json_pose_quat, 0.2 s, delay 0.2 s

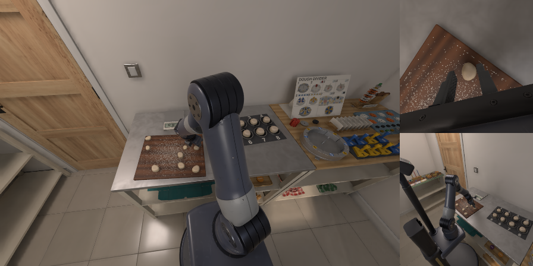R 503 75 71, 28 -28 -92, -71 -71 0, 37. Base. Head -10 48. Camera 18 140 707, 66 -12 -74, -18 -98 0
{"arm": {"position": [0.503, 0.075, 0.071], "rotation": [0.079, 0.904, -0.375, 0.187], "gripper": 0.037}, "base": [0.000, 0.000, 0.000], "head": [-0.176, 0.839]}

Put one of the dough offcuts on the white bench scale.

{"arm": {"position": [0.504, 0.074, 0.035], "rotation": [0.080, 0.904, -0.375, 0.187], "gripper": 0.031}}
